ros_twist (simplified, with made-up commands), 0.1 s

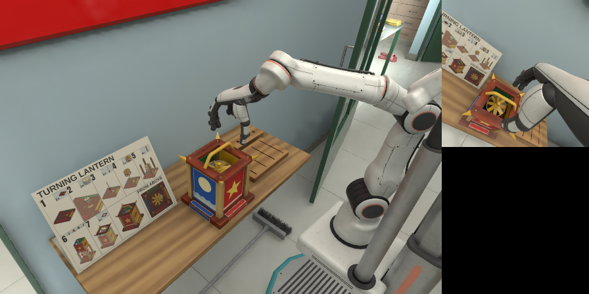R 459 305 362, 3 2 -100, 100 9 3, 100, tips 21 6 177, 34 127 178, 9 127 178, -14 57 94, -30 55 84. Base. Camera -145 899 948, 58 -54 -61, -66 -75 3

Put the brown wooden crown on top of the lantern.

twist: {linear: {x: -0.150, y: -0.011, z: 0.084}, angular: {x: 0.00, y: 0.00, z: 0.00}}
gripper: {position: 0.099}
thumb: {thumb_x: 0.000, thumb_y: 0.000, thumb_z: 0.000}
index: {index_x: 0.000, index_y: 0.000, index_z: 0.000}
middle: {middle_x: 0.000, middle_y: 0.000, middle_z: 0.000}
ring: {ring_x: 0.000, ring_y: 0.000, ring_z: 0.000}
little: {little_x: 0.000, little_y: 0.000, little_z: 0.000}
cmd_vel: {linear: {x: 0.000, y: 0.000}, angular: {z: 0.00}}
